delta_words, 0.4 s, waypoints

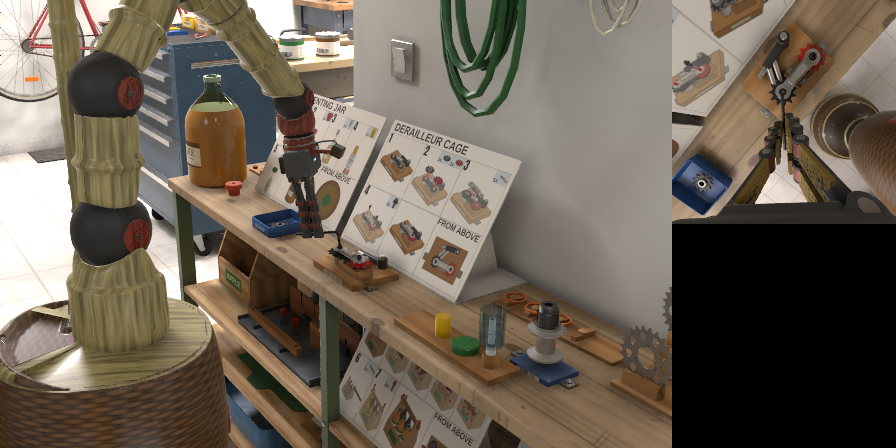R -54 620 1654, 13 99 -3, -27 0 -96, 4. Base. Camera 708, 0 35 94, 100 1 0

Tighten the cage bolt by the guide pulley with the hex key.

R right 3 up 4 near 1 tipaway 1 tipleft 4 close 3 B500500500
